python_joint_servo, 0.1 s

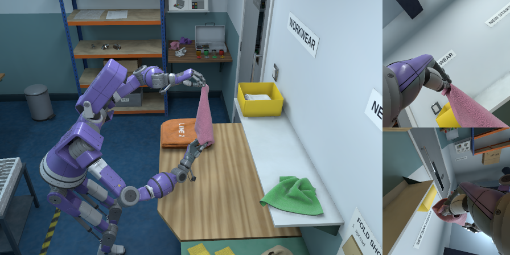R joints 69 26 -51 79 30 34 -95, 663 -41 1082, 75 3 66, -8 100 4, 0, tips 14 43 125, 22 53 126, 4 52 127, -13 47 121. L joints 142 32 -82 100 25 -66 69, 642 40 1383, 87 -3 -50, -49 15 -86, 0, tips 12 -44 124, 22 -51 126, 2 -52 128, -12 -47 122. Torso joints 416. Base. Camera 519 -1460 2141, 4 83 -56, 100 -4 1
right.servo_j([1.199, 0.461, -0.897, 1.387, 0.516, 0.588, -1.665])
right.gripper.move(0.000)
right.move_thumb(0.014, 0.043, 0.125)
right.move_index(0.022, 0.053, 0.126)
right.move_middle(0.004, 0.052, 0.127)
right.move_ring(-0.013, 0.047, 0.121)
left.servo_j([2.484, 0.554, -1.436, 1.748, 0.437, -1.147, 1.205])
left.gripper.move(0.000)
left.move_thumb(0.012, -0.044, 0.124)
left.move_index(0.022, -0.051, 0.126)
left.move_middle(0.002, -0.052, 0.128)
left.move_ring(-0.012, -0.047, 0.122)
torso.move(0.416)
base.move(0.000, 0.000, 0.000)

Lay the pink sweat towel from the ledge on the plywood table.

right.servo_j([1.192, 0.473, -0.888, 1.414, 0.554, 0.576, -1.610])
right.move_thumb(0.021, 0.089, 0.099)
right.move_index(0.019, 0.026, 0.112)
right.move_middle(0.006, 0.035, 0.117)
left.servo_j([2.475, 0.578, -1.429, 1.765, 0.445, -1.137, 1.206])
left.move_thumb(0.021, -0.082, 0.099)
left.move_index(0.019, -0.026, 0.112)
left.move_middle(0.005, -0.035, 0.117)
left.move_ring(-0.012, -0.046, 0.122)
